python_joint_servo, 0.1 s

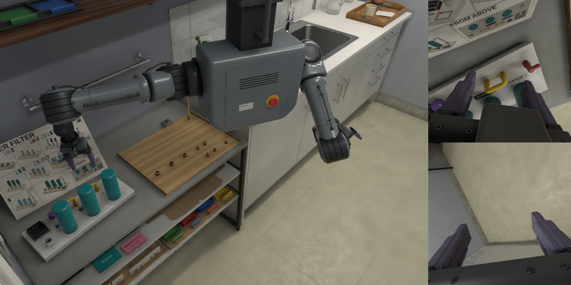R joints -55 -3 29 118 34 -48 -47, 18 -593 66, -4 -71 -70, -2 70 -71, 94. L joints 65 104 -97 99 -60 7 79, 227 614 153, -1 -10 -99, -12 -99 11, 72. Torso joints 506. Base. Camera -892 445 1118, 71 -26 -65, -35 -94 0
right.servo_j([-0.966, -0.056, 0.509, 2.063, 0.596, -0.836, -0.815])
right.gripper.move(0.094)
left.servo_j([1.142, 1.807, -1.695, 1.732, -1.044, 0.117, 1.370])
left.gripper.move(0.072)
torso.move(0.506)
base.move(0.000, 0.000, 0.000)

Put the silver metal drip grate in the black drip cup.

left.servo_j([1.225, 1.698, -1.697, 1.790, -1.123, 0.086, 1.094])
